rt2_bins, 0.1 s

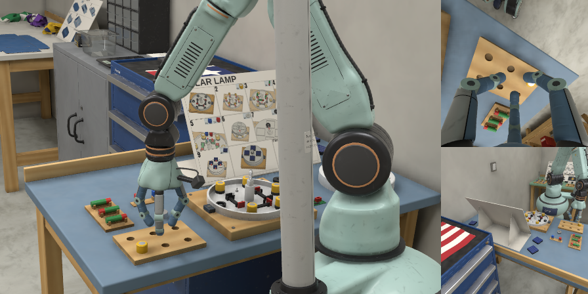R 296 211 67, 0 -1 -100, 11 99 -1, 35, tips 0 -26 147, 23 13 147, -22 13 146. Base. Camera -664 842 655, 73 -60 -34, -62 -78 4

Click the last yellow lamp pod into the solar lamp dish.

0 129 137 127 128 128 128 191 128 128 128 128 128 128 128 128 128 128 128 128
